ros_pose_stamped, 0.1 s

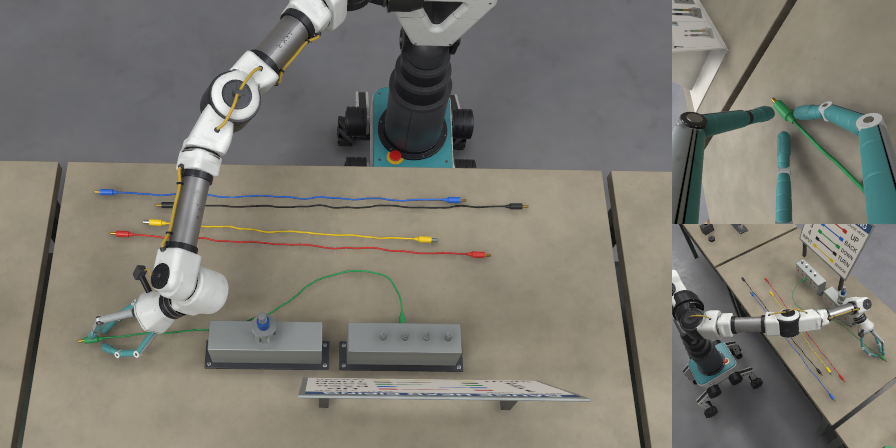R 769 -684 23, 12 -76 -64, -11 63 -77, 25, tips 0 -19 199, 17 9 199, -17 9 199. Base. Camera 1305 -237 1703, -43 1 -90, -2 100 2
pose: {position: {x: 0.7687, y: -0.6844, z: 0.0235}, orientation: {x: -0.074, y: 0.902, z: -0.424, w: 0.033}}
gripper: {position: 0.0251}
thumb: {thumb_x: 0.0000, thumb_y: -0.0187, thumb_z: 0.1995}
index: {index_x: 0.0166, index_y: 0.0094, index_z: 0.1992}
middle: {middle_x: -0.0166, middle_y: 0.0094, middle_z: 0.1993}
base: {forward: 0.0000, left: 0.0000, turn_left: 0.000}

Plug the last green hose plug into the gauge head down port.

pose: {position: {x: 0.7684, y: -0.6916, z: 0.0145}, orientation: {x: -0.068, y: 0.901, z: -0.426, w: 0.034}}
index: {index_x: 0.0165, index_y: 0.0093, index_z: 0.1991}
middle: {middle_x: -0.0169, middle_y: 0.0095, middle_z: 0.1996}
base: {forward: 0.0000, left: -0.0002, turn_left: 0.000}
